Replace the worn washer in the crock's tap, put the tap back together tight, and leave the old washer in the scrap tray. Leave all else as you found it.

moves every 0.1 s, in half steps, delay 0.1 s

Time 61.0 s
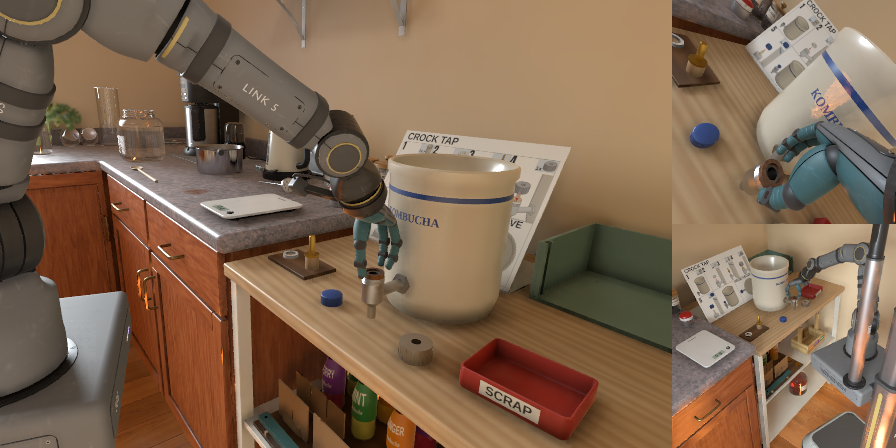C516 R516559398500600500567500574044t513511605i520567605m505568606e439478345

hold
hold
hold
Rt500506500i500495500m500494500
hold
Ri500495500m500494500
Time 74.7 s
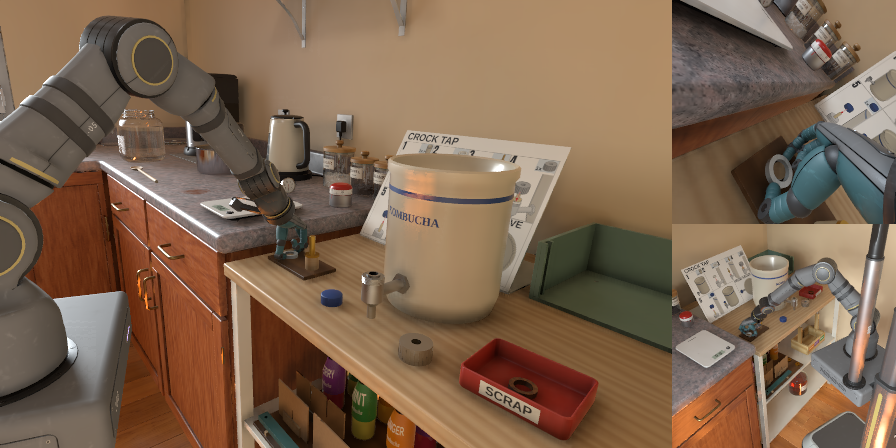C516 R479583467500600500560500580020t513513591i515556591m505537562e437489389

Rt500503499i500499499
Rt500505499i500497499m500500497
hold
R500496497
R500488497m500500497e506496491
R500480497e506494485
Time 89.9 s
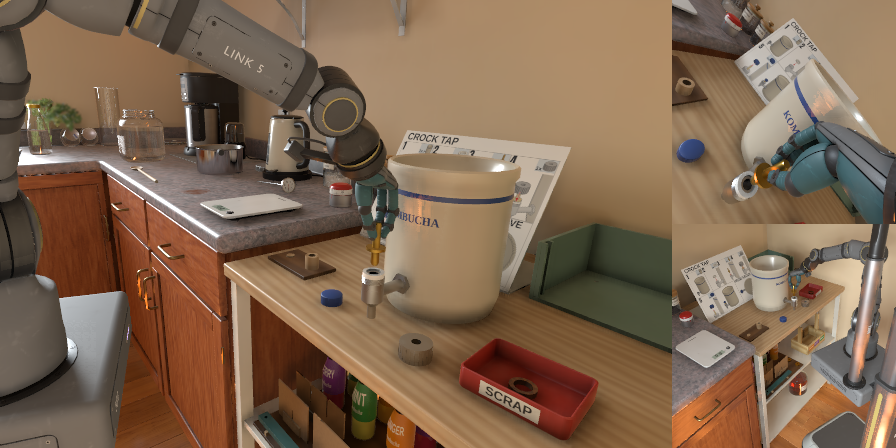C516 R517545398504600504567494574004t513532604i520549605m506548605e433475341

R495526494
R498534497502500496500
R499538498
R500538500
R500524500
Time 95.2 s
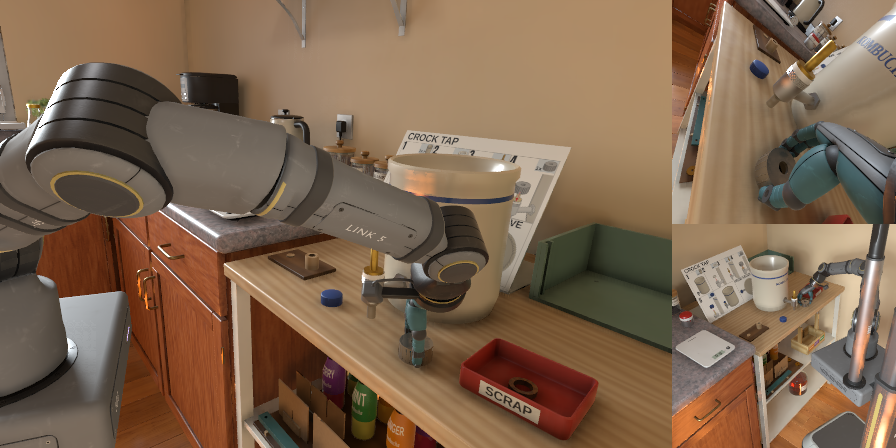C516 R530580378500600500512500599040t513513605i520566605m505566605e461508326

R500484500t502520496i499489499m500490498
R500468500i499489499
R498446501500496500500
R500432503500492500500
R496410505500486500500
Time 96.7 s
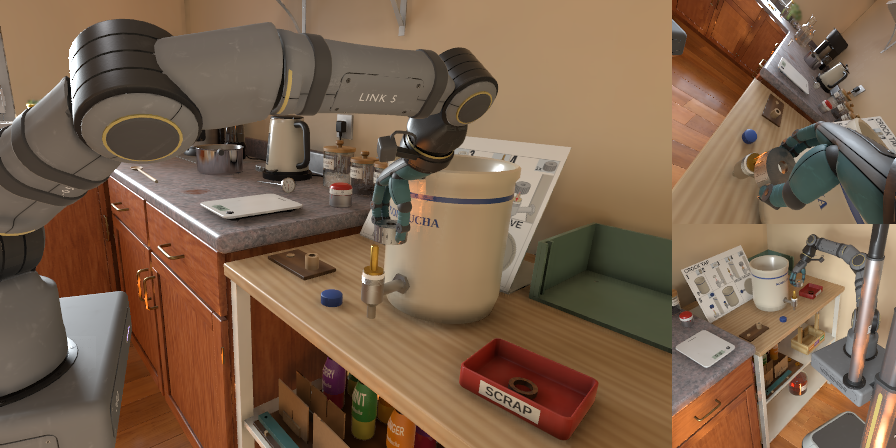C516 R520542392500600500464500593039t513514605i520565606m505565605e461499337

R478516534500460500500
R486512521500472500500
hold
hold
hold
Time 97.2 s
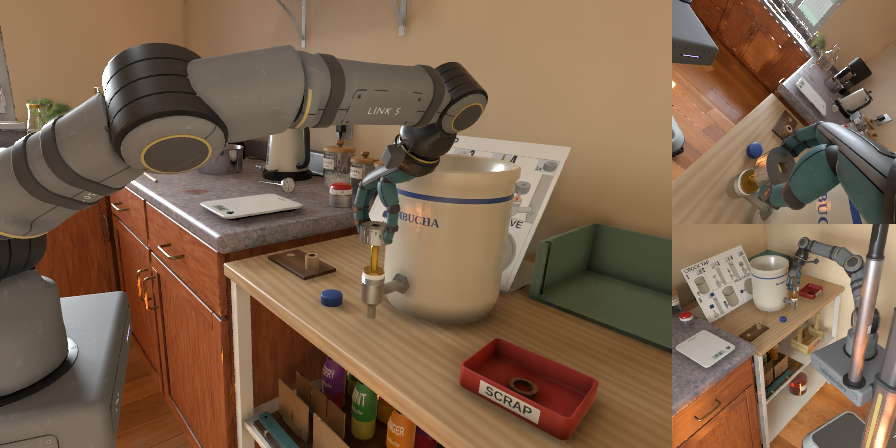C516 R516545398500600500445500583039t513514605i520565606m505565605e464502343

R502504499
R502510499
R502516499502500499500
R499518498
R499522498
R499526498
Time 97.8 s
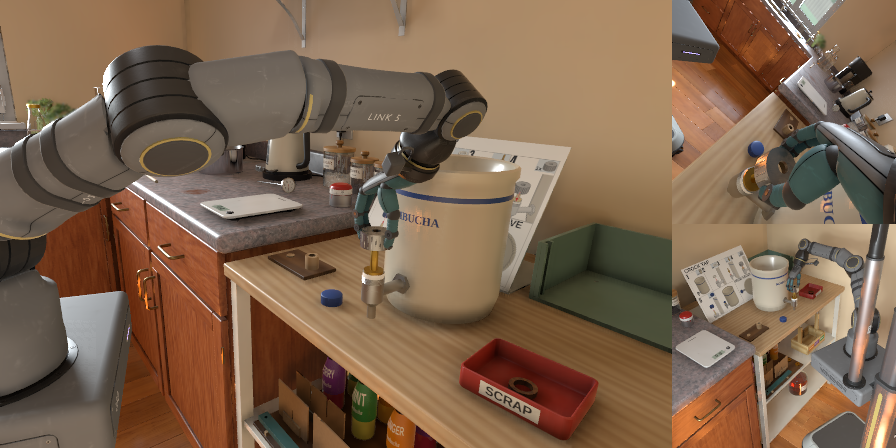C516 R517547398500600500445500583039t513514605i520565606m505565605e464503342

R500530500
R500528500
R500520500
hold
hold
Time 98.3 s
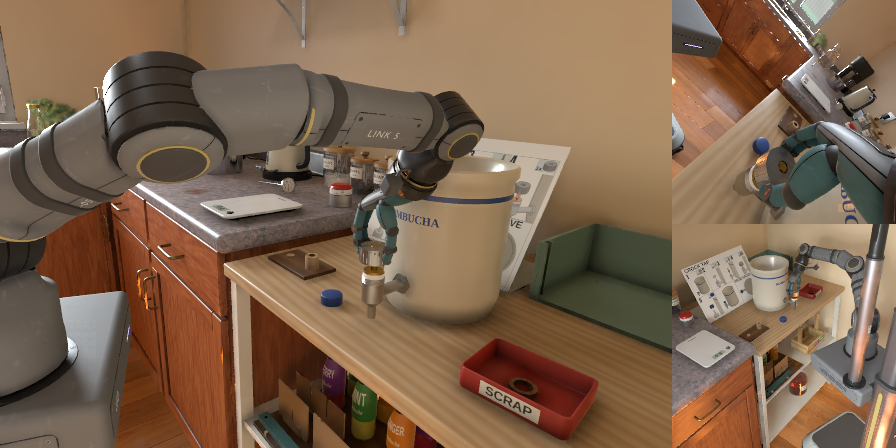C516 R516553398501600500445500583039t513514605i520565606m505565605e465504341

Rt500520496
hold
R502500499t501523495i499488498m499489497
R502512499t502527493i499486497m499487496
R502526499498498501500i499485497
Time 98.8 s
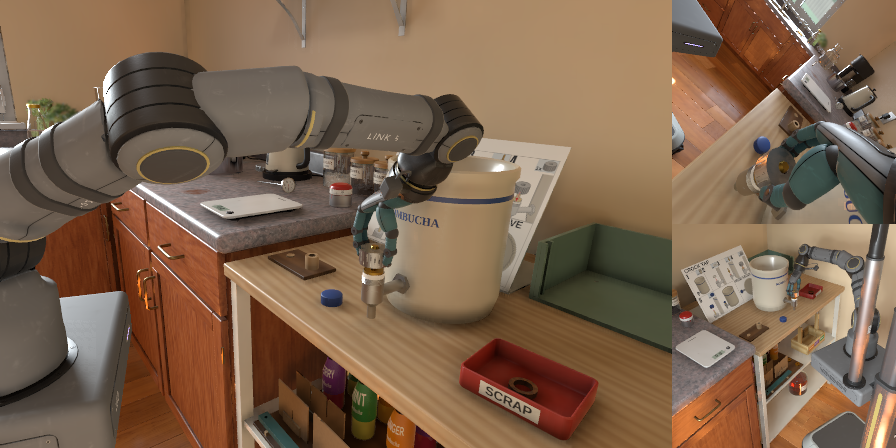C516 R517554398501600500445500583039t512514605i520565606m505565605e465504340

R500534500t502527492
R500534500498506501500
R500522500500542500500
R500510500500582500500
R500502497502614499500
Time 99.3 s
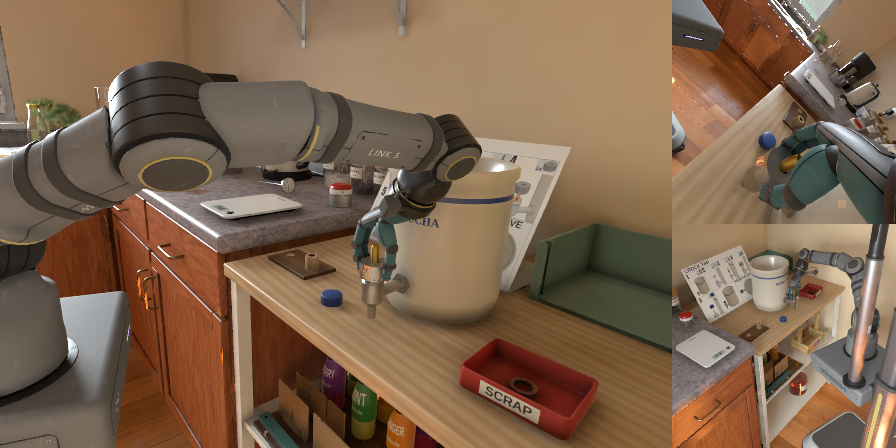C516 R517560398500600500449500586038t512514604i521565605m505565605e465505339

R500500497502626499500
R502500499502628499500
R500500500500628500500
R500502500500628500500
R502504499500626500500t504527493
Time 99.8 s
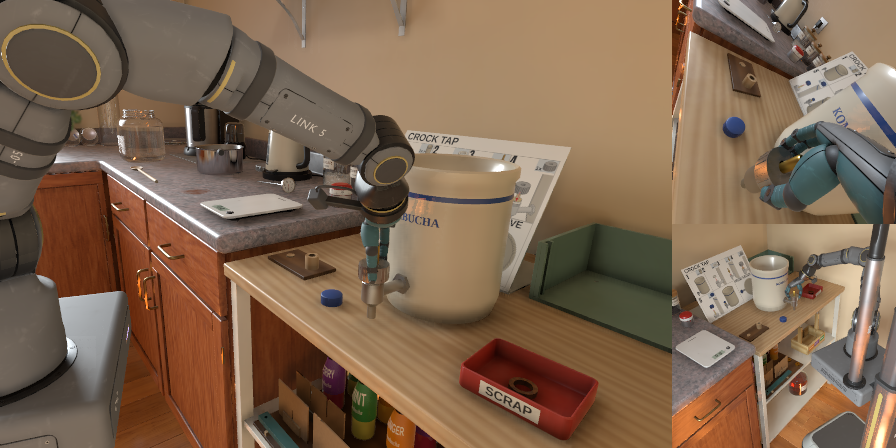C516 R517560398500600500533500594038t512514604i521565605m505565605e448486334

R502502499500616500500
R502502499500602500500
R502500499500594500500
R500500500500592500500
R501500502499592498500
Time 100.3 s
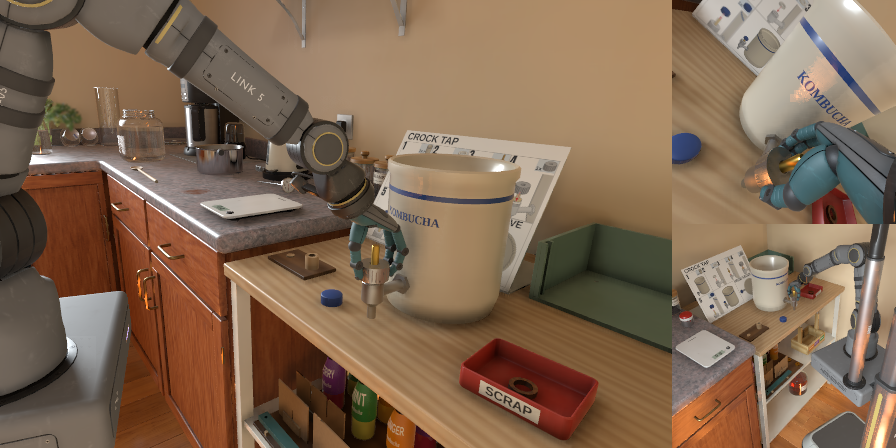C516 R516560398499600500592501540038t512514604i521565605m505565605e433474356

R503500500499598498500
R503500500496610498500
R504500499496622498500t505528492i497485497e532528559
R504500499496628498500
R504500499499610498500
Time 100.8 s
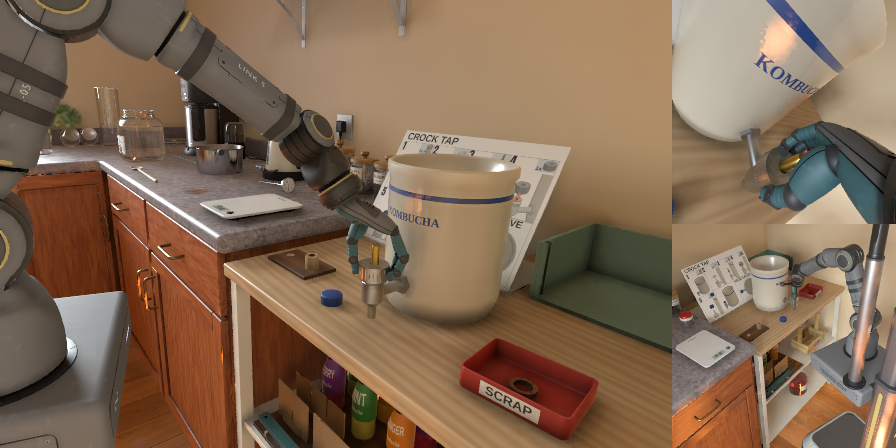C516 R516560398499600501594501467038t512514604i521565605m505564605e431476369

R503500500497570500500
hold
hold
hold
hold
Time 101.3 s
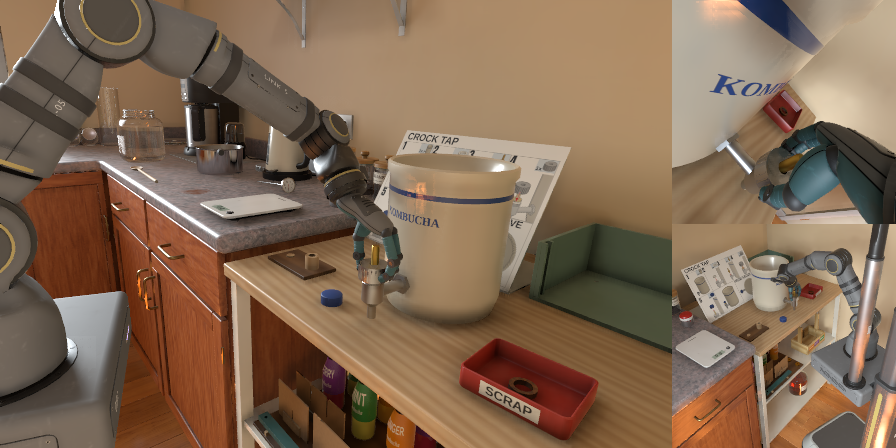C516 R516560398500600500567500426038t513513604i520564605m504564605e437481376

Rt502516497i499492499m500494499
R500502500500498500500t500502500i500499500m500499500
Rt500499500i500501500m500501500
R500502500500490500500t500499500i500502500m500502500
R501500502498452501500t500499500i500502500m500502500
R501500502498410501500t500498500i500502500m500502500
R500500500498376501500t500495500i500504500m500505500
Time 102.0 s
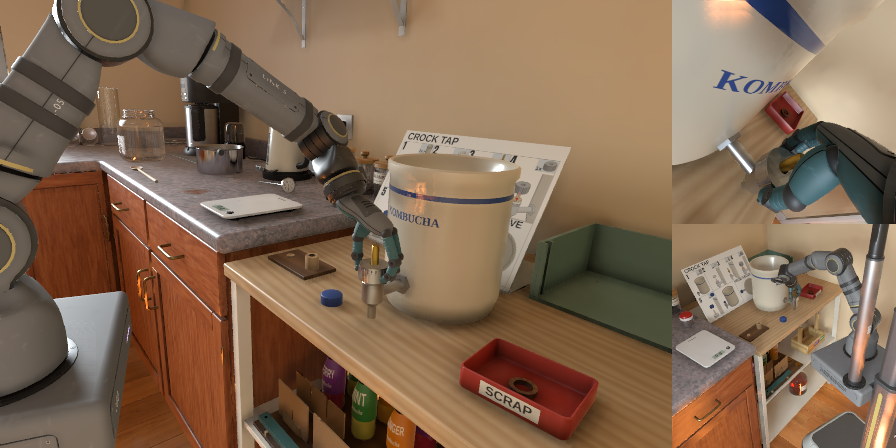C516 R516560398500600500572500431043t513511604i520567605m504566605e436480375

R497500500500368500500t500497500i500503500m501504500
R499500498501378502500t500499500i500501500m501502500
R499500498503394500500t500501500
R503498498502406499500
R503498498502410499500
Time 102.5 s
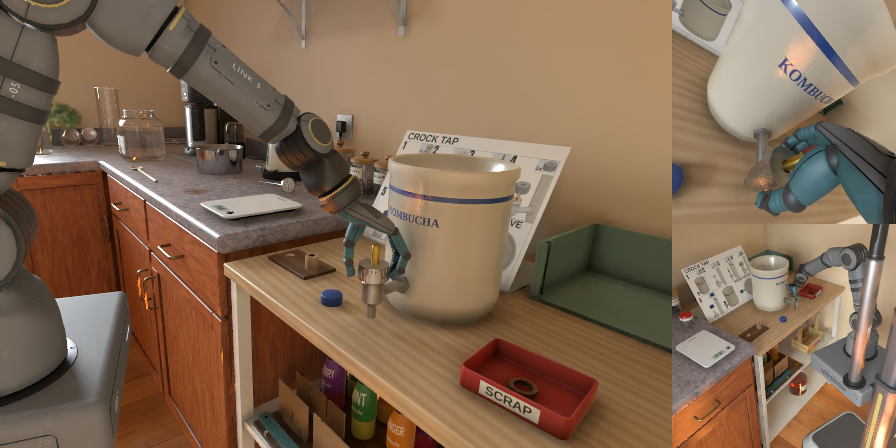C516 R516561398499600499599501511050t513508604i520570605m505570605e430474362

R503498498500410500500
R504498499500406500500
R504496502503394500500
R504494502504378502500e585570383
R503494500504368502500
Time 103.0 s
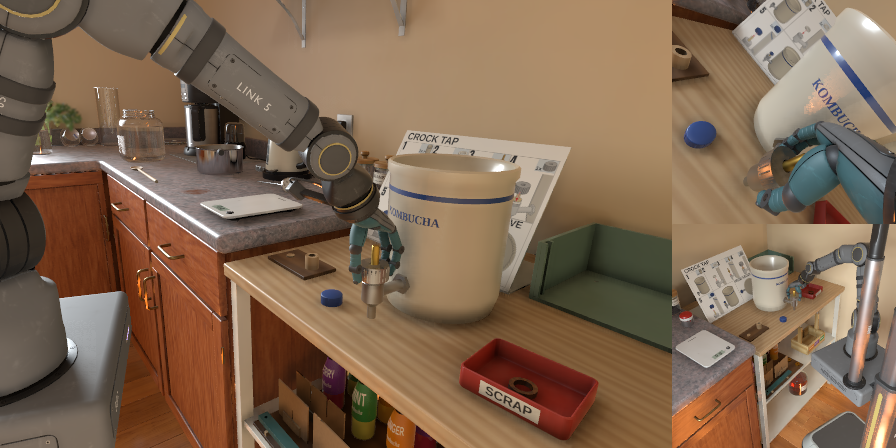C516 R516561398500600498571502571049t513508604i520570605m505570605e438477346

R503494498504362502500
R502498499503362500500
R502500499501362502500
R502502499501362502500
R500502497498368501500
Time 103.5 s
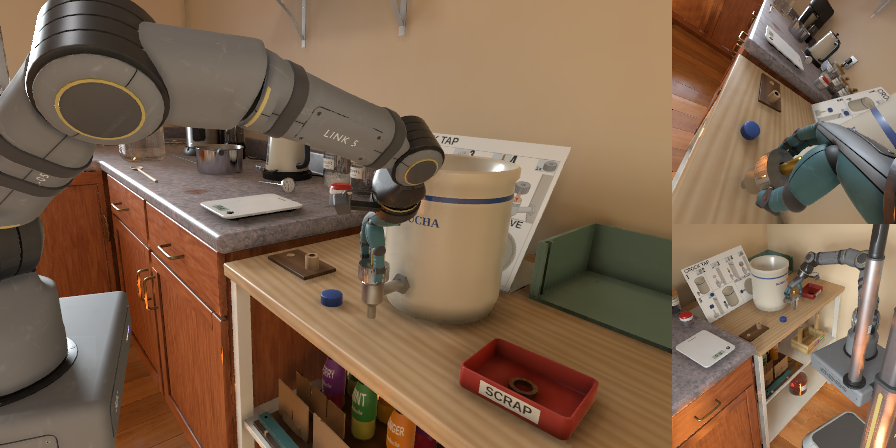C516 R516560398501600500480500598049t513508604i520570605m505570605e458497334

R499502498500404503500
R497500500498448501500
R497500500498482501500
hold
R500500500
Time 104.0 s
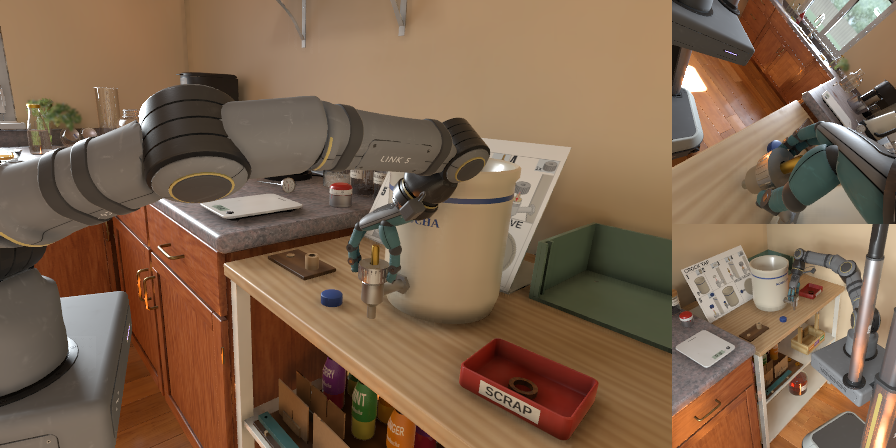C516 R516560398500600500426500567049t513508604i520570605m505570605e468510347

hold
Rt500502500i500498500m500498500
Rt500505500i500495500m500495500
Rt500505500
R500498500500502500500t500505500i500495500m500495500
Rt500501500i500499500m500499500
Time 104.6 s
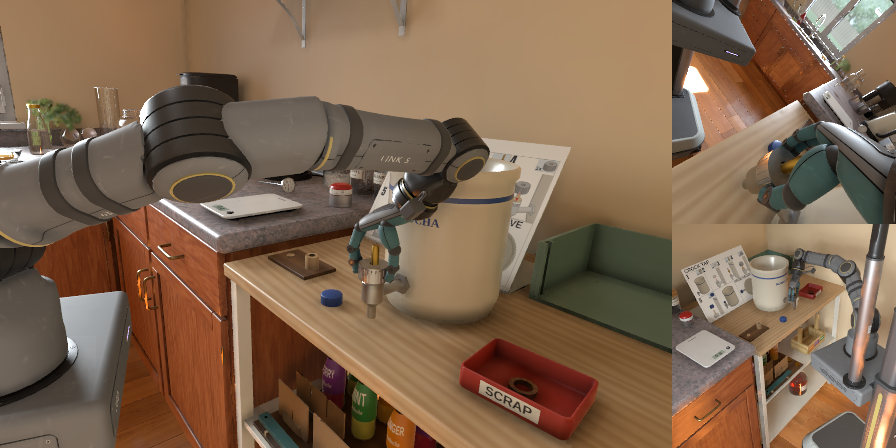C516 R516560398500600500426500567042t513512605i520566606m505566605e468510347

R500498500500504500500t501510499i500496499m500496499
R500500500502508499500t501520496i499491498m500491497
R500498500502542499500t502528493i499486497m500487496
R500498500502584499500
R500496500500620500500t502528493i498486498m500487497
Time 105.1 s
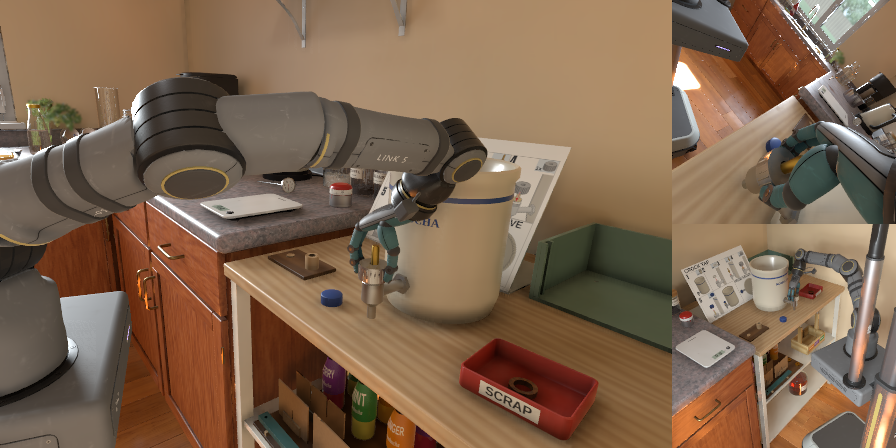C516 R516560398501600500435500576038t513514604i521565605m505565605e468509345

R500498500500634500500
R500498500501638502500t503528492
R500498500502638499500
R500500500502638499500
R500500500500636500500
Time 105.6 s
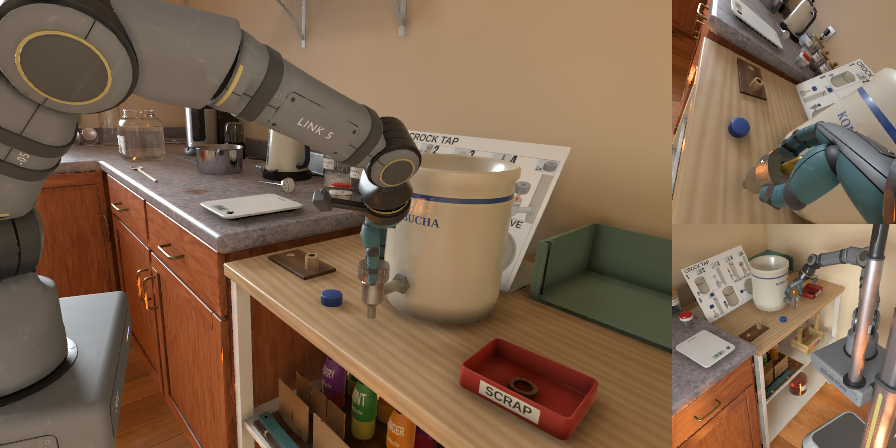C516 R516560398500600499526501597038t512514604i520564605m505565605e451489334

R500500500500622500500
R500500500499606498500
R500500500500592497500
R500498500502588499500
R500498500500586500500
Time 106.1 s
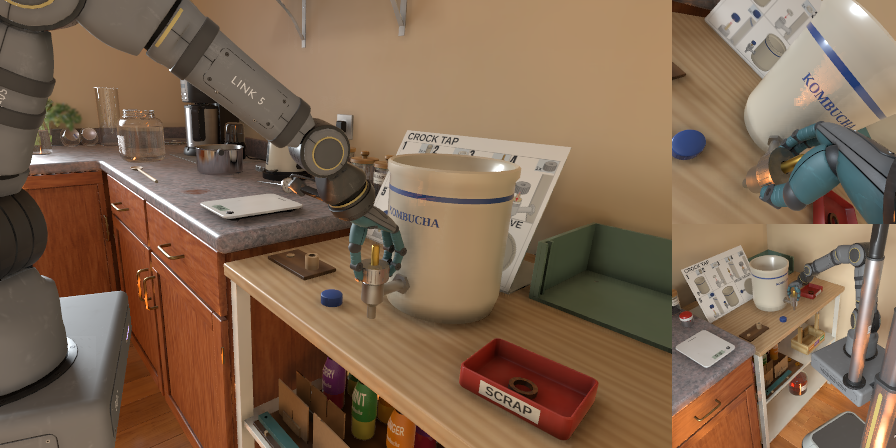C516 R516561398500600500589500546038t512514604i520565606m505565605e434475353

R500498500500588500500
R500498500497598500500t504526493i498484497m499485496
R502498499497614500500
R502498499496628498500e529530565
R502498499496636498500
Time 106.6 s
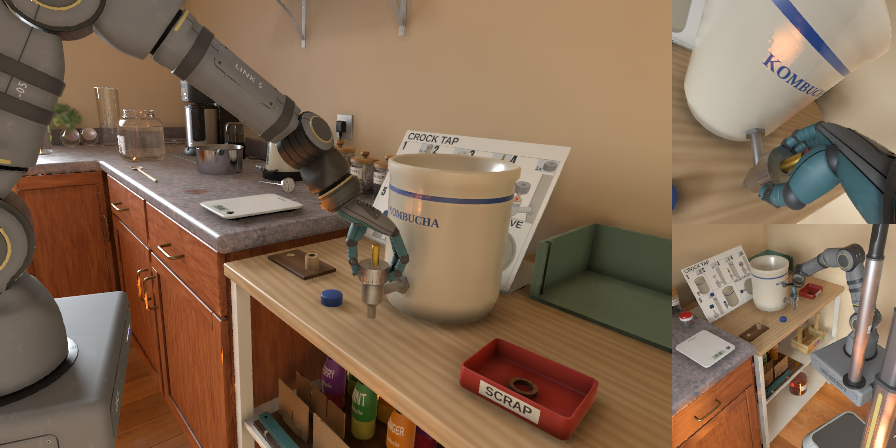C516 R516560398499600502597501476038t514514604i520565606m504565605e430475367

R500498500496610498500
R500498500497568500500
hold
hold
hold
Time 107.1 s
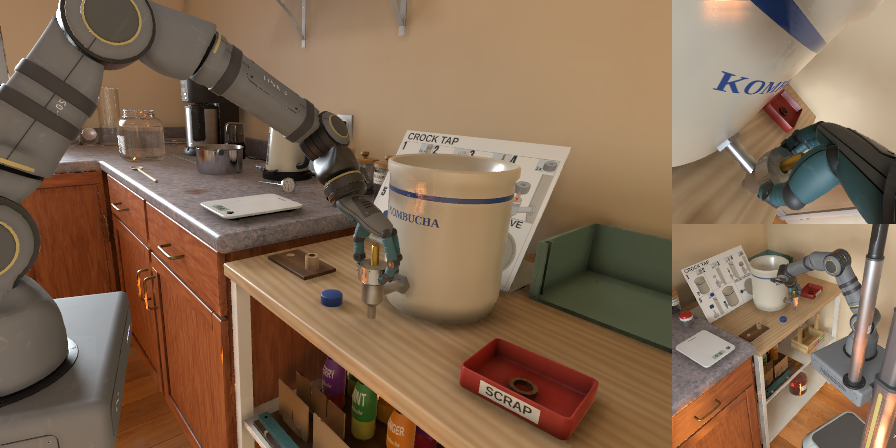C516 R516560398500600500566500425038t514514605i520565606m504564605e436481377

Rt501526493i498486497m501488496
R500498500500498500500t500513498i499493499m500494499
R502500499t500499500i501500500m499500500
R502500499500496500500i500501500m500501500
R502500499500490500500t500499500i500501500m500501500
R502500499500452500500t500499500i500502500m500502500
R500500497500410500500t500497500i500503500m500503500
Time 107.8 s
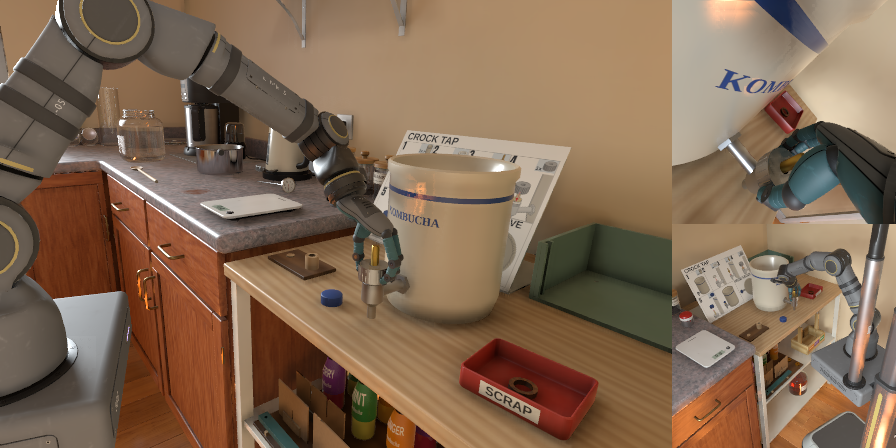C516 R516561398500600500569500428042t514511605i520567606m504566606e436481377

R499500498501378502500t499495500i500504500m501505500
R496500498501368502500i500502500m501503500
R497498500500378500500t499499500m501501500
R500498500500394500500t499501500
R502498499502406499500
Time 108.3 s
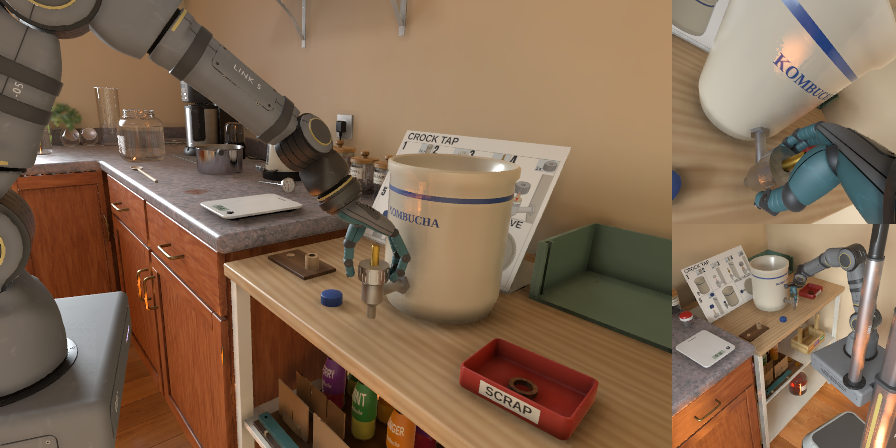C516 R516561398499600500600501504050t513507605i521570606m505570606e430474365

R503500498502410499500
R503500498502412499500
R504498499502410499500
R504496502501398502500
R503494500504382502500e581564388
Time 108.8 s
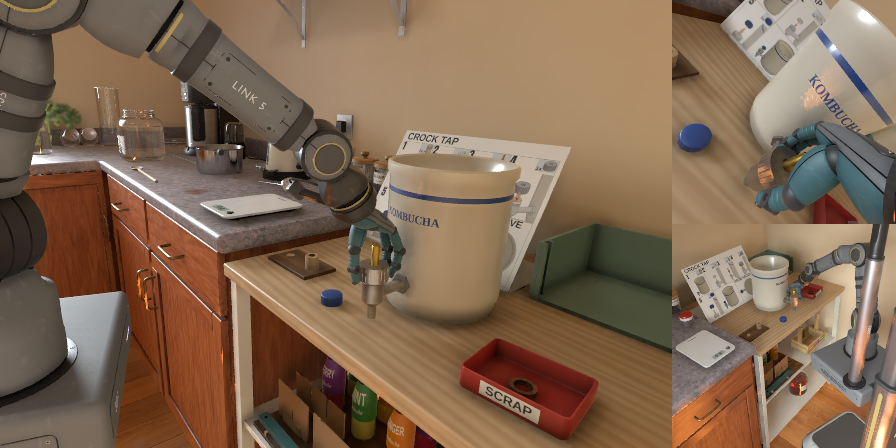C516 R516561398500600498577501564049t513508605i521570606m505570606e435475351

R503494500504368502500
R503494498504362502500
R502498499503362500500
R502500499501362502500
R502502499500362500500
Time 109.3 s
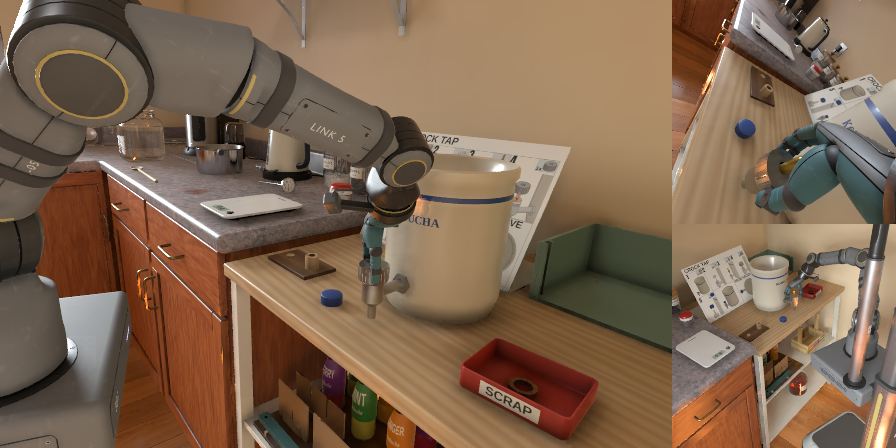C516 R516560398501600500492500600049t513508605i521570606m505570606e454492335

R500502500498366501500
R497502500498398501500
hold
R499500498498480501500
hold
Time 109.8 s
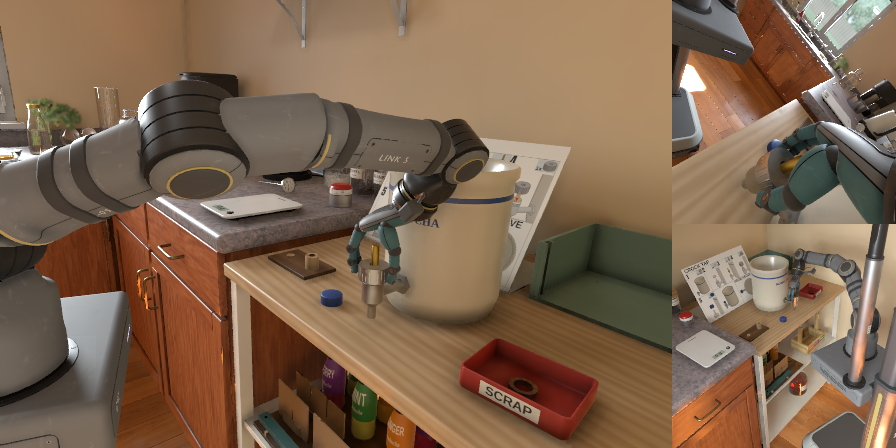C516 R516561398500600500426500568049t513508605i521570606m505570606e468509347

hold
R500498500
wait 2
Rt500504500i499496500m500495500
hold
R500500500500502500500t500504500i500496500m500494500
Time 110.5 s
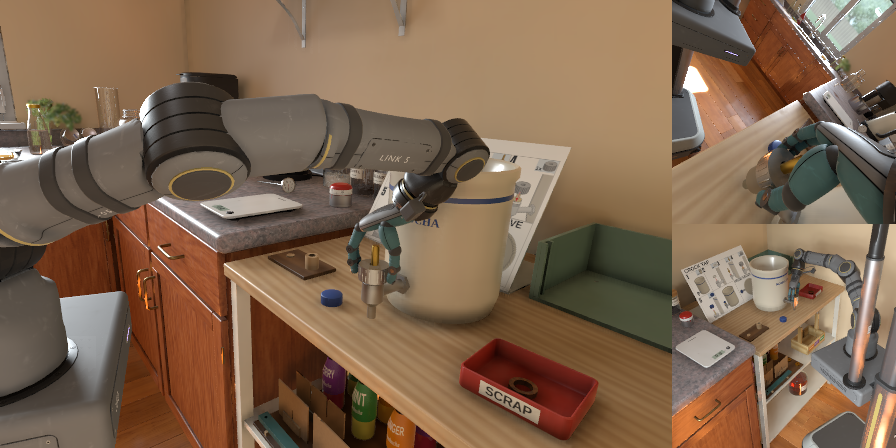C516 R516560398500600500426500567048t513509605i520569606m505569606e468510348

Rt500504500i500495500m500499500
Rt500499500i500495500
R500500500500510500500t500504500i500497500m500496499
R502498499500546500500t501515497i499493498m500491497
R502498499502590499500t502525494i499488497m500487496
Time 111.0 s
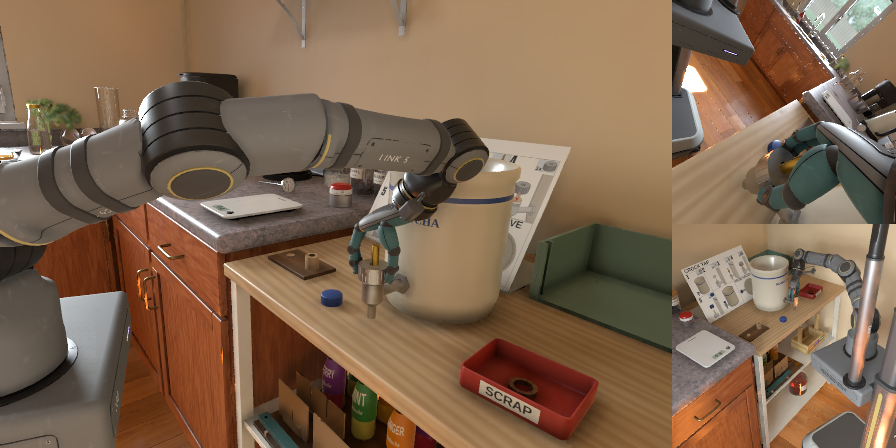C516 R516561398500600500427500568042t513511605i520565606m505566606e468509347

R500498497502622499500t502528493i498487497m499486496
R499498498502636499500t502527493i498485497m499485496
R500498500500638500500
R500498500500640500500
R499498498500640500500
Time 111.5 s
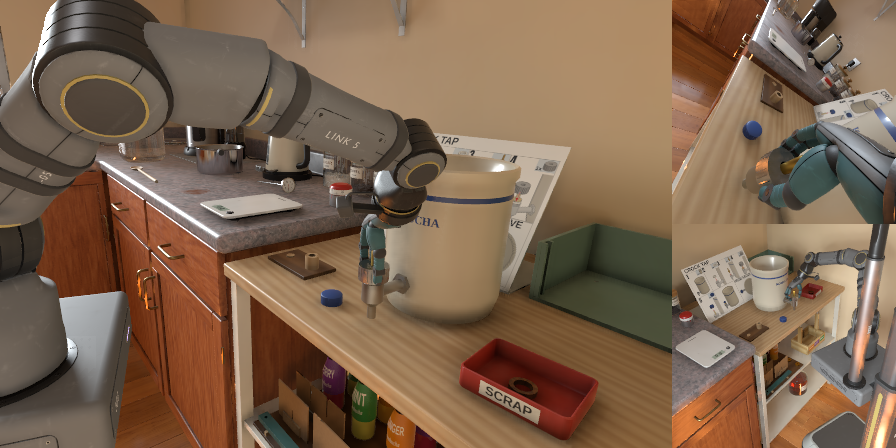C516 R516561398500600499497501600038t513513605i520564605m505564605e455493335

R499500498502636499500
R499500498502622499500
R500500497502604499500
R500500497500592500500
R499498498500586500500
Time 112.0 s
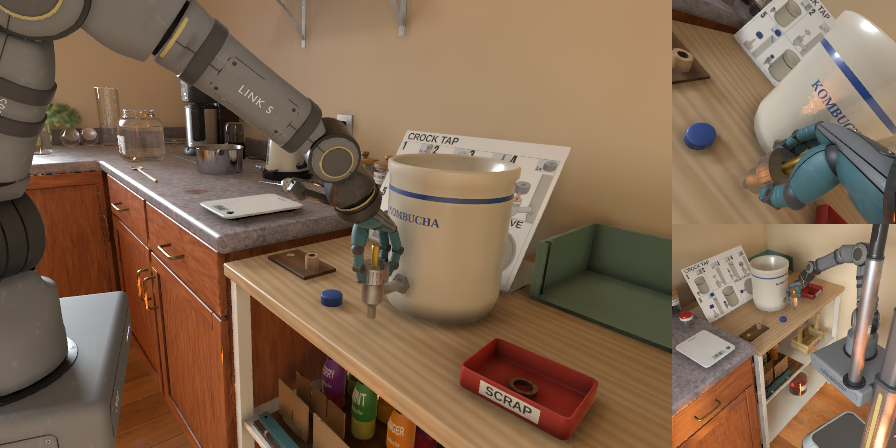C516 R516561398500600500579501561038t512514604i520564605m504564605e436476350

R499498498500588500500
R499498498499588498500
R499498498499600498500
R500498497497616500500
R500498497496630498500e529530568
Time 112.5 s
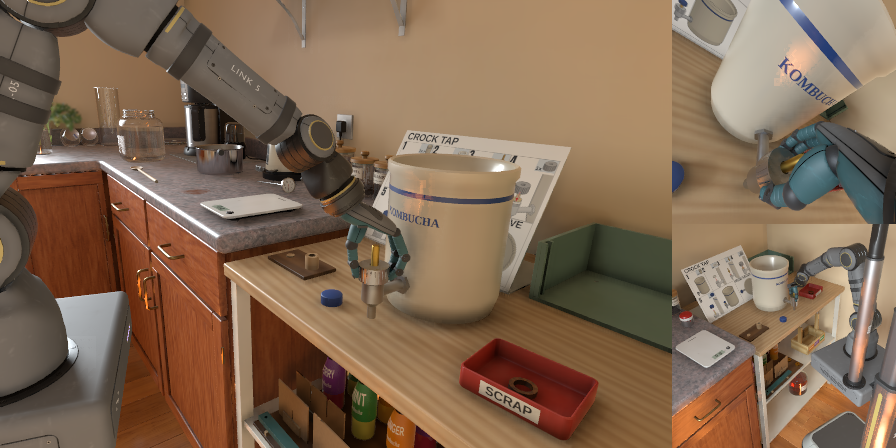C516 R516561398499600501600501501038t513514604i520564605m504565605e429474365

R502496499496636498500
R500496500496606498500
R499496498497564500500
hold
hold
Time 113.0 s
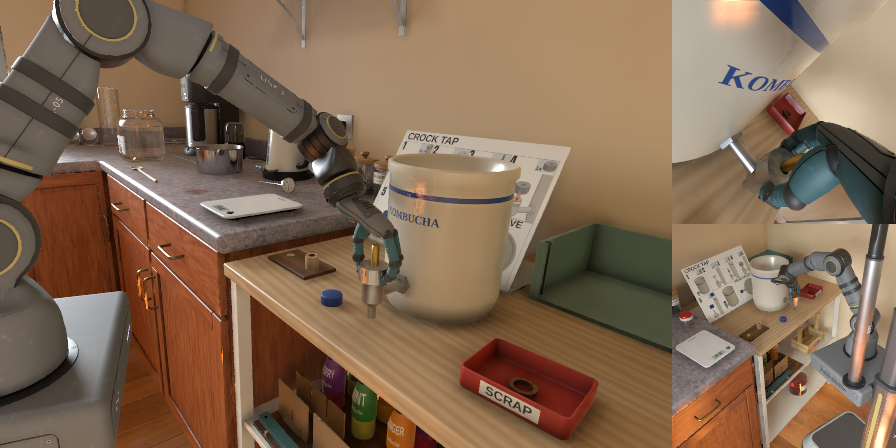C516 R516561398500600500569500427038t513514605i520564605m504564605e435481378

R499498498
Rt502525494i498486497m501487496
Rt501511498i499494499m500494498
R499498498500498500500t500499500i500501500m499500500
Ri500501500m499501500
R502498499500496500500t500499500i500501500m500501500
R502500499500466500500t500498500i500502500m500502500
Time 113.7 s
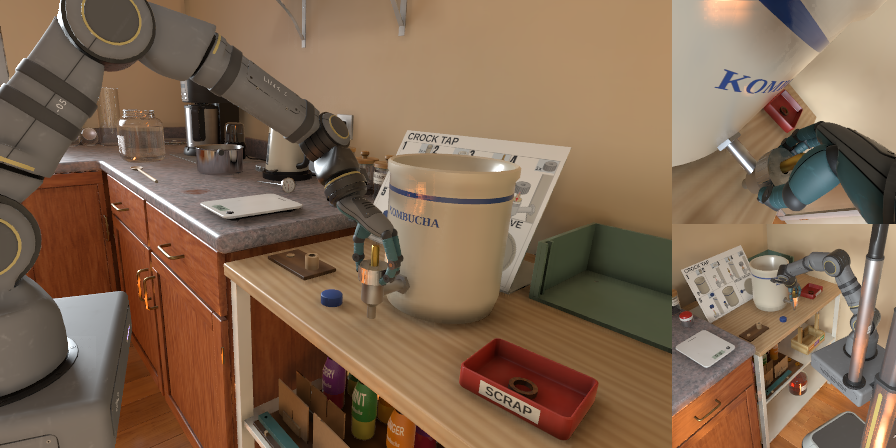C516 R516561398500600500567500426042t513512605i521566605m504566606e436481378

R502500499500422500500t500496500i500504500m500504500
R499500498500384500500t500495500m501505500
R498498497501368502500t499498500m501502500
R497500500501374502500i499500500
R500498500503388500500t500501500
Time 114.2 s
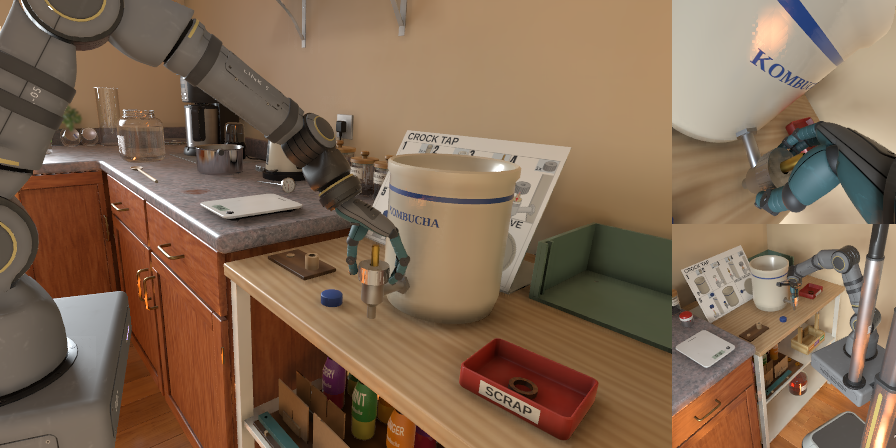C516 R516561398499600499596500472050t513507605i521570605m505571606e431476370

R502498499502402499500t500501500
R503498498502410499500t500501500
R503498498502412499500
R504498499502412499500
R503498500503402500500
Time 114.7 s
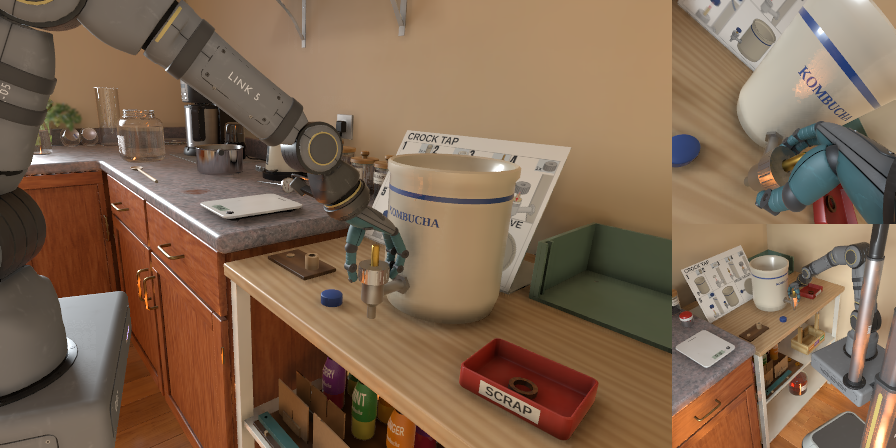C516 R516561398500600499589501545049t513508605i520570605m505570606e433474356

R503496500503386500500
R503494500504372502500
R503494500504364502500
R503496500502362503500
R502500499501362502500
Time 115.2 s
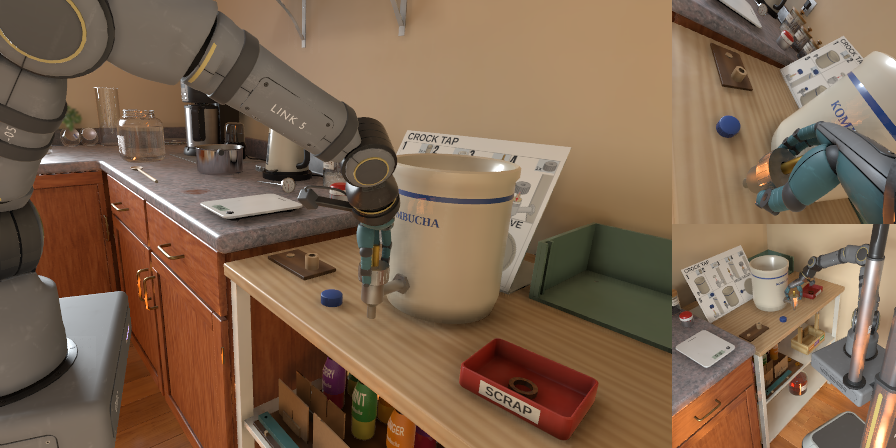C516 R516561398501600499528501596049t513508605i520570605m505570606e448485338

R502500499500362500500
R500502497500364500500
R499502498498388501500
R499502498498430501500
R497500500498470501500
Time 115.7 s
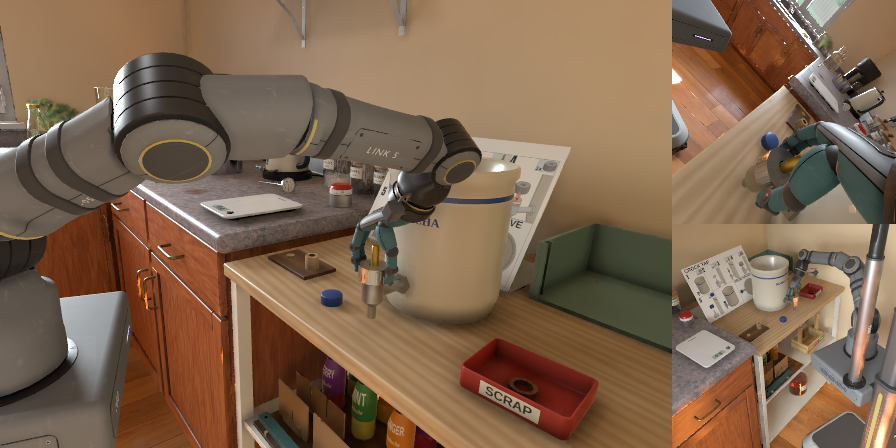C516 R517561398501600500435500576049t513508605i520570605m505570606e466506345

hold
hold
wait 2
Rt500503500i500498500m500497500
R502498499500502500500t500505500i500495500m500495500
Rm500494500
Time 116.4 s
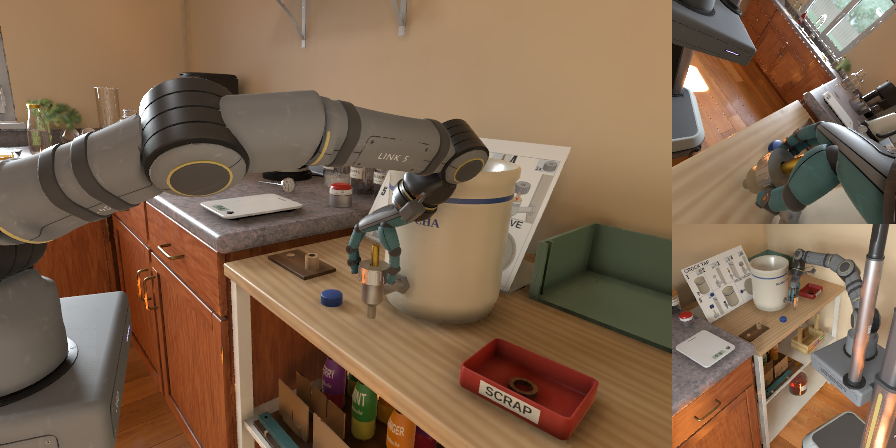C516 R516561398500600500426500567048t513509605i520569605m505570606e468509348

Rt500504500i500495500m500494500
R500500500500502500500t500504500i500498500m500497499
R500500500500510500500t501514498i499493499m500493498
R502500499500548500500t502525494i499488498m500488496
R502498499500590500500t502527493i499487498m500487496e456440428
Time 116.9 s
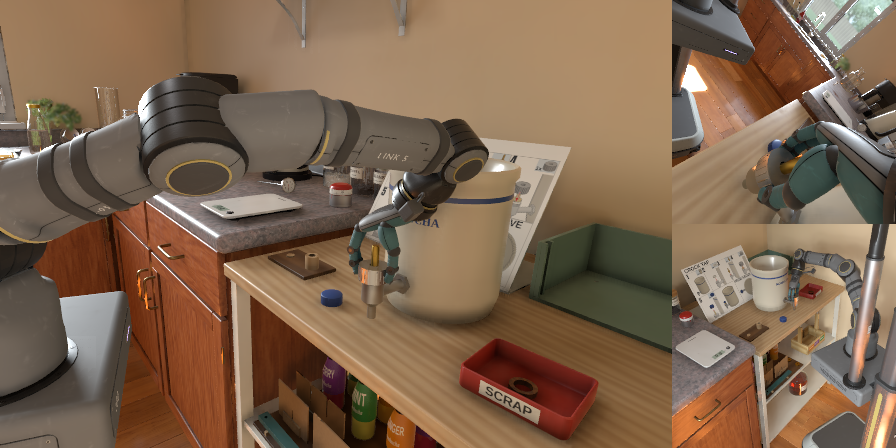C516 R516561398500600500427500568040t513512605i520565606m505566606e468508348

R500498500502622499500t502528492i499485497m499485495
R500498500502634499500
R500498500502638499500
R500498500501638502500m500485496
R500500500500638500500
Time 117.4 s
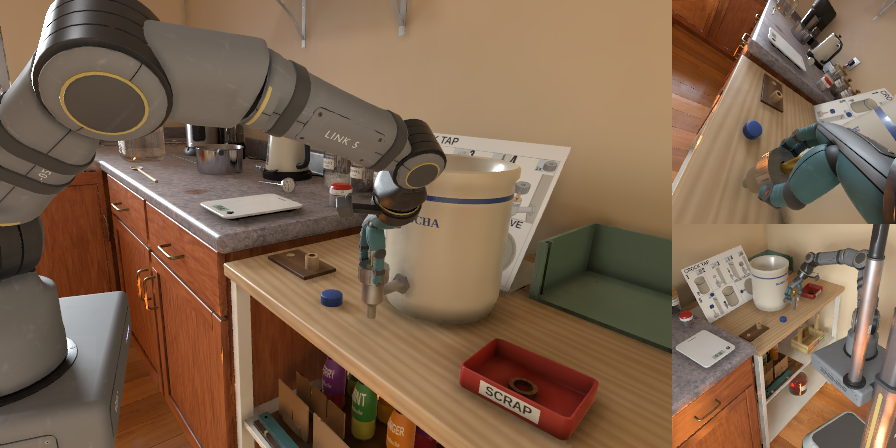C516 R516561398500600499498501600038t513514605i521564605m505565605e455492335

R500500500500636500500
R500500497500620497500
R500500497500602497500
R500500497502590499500
R502498499500584500500
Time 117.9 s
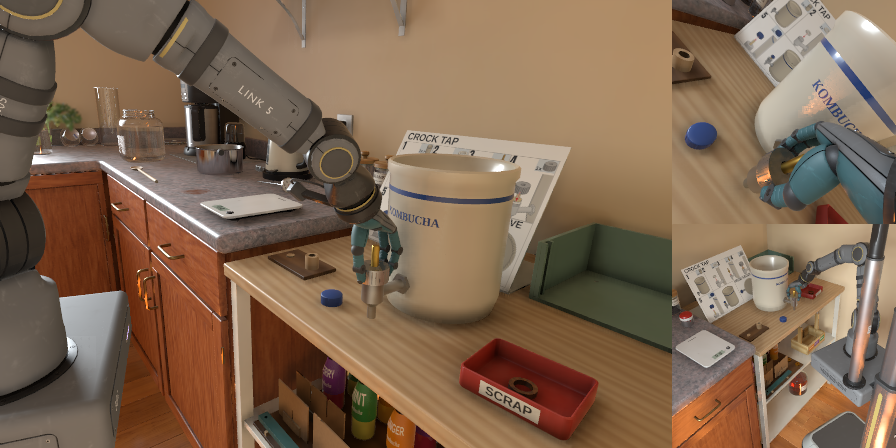C516 R516561398500600500579500562038t512514604i521564605m506566605e436476350

R500498500500584500500
R500498500497584500500
R502498499497596500500t504527493i497485497m499484495
R502498499497612500500
R503498498496628498500
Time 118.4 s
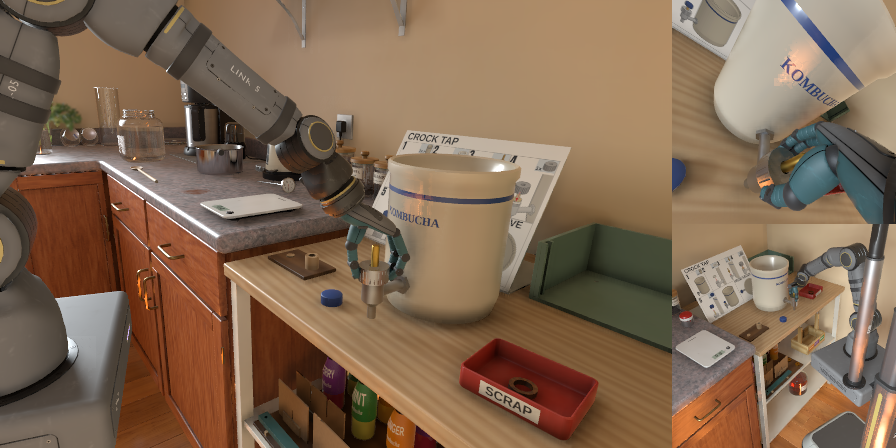C516 R516561398499600501600501504038t512514604i521565605m506566606e429474365

R502498499496636498500
R502496499496614498500
R499498498499572498500
R499496498499530498500
hold
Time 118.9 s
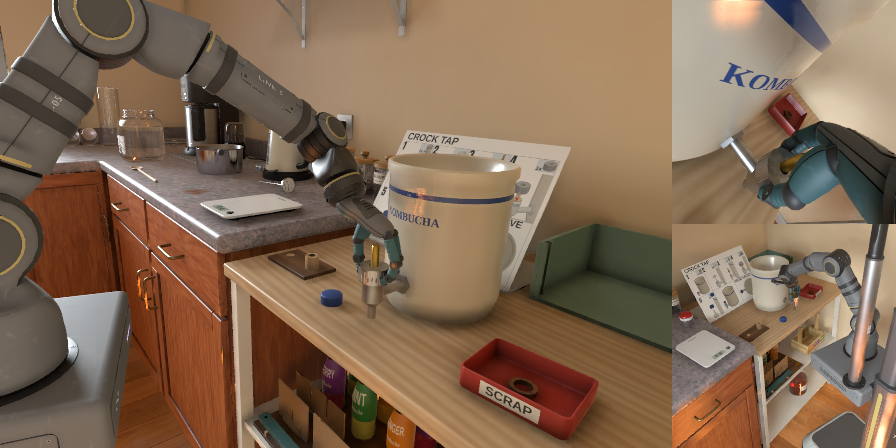C516 R516561398500600500569500428038t514513605i520564605m505565605e434481379

hold
hold
R499498498t501515497i499493499m500493498
R500500497500498500500t500499500i500499500m500499500
Ri500501500m500501500
R502500499500490500500t500499500i500501500m500501500
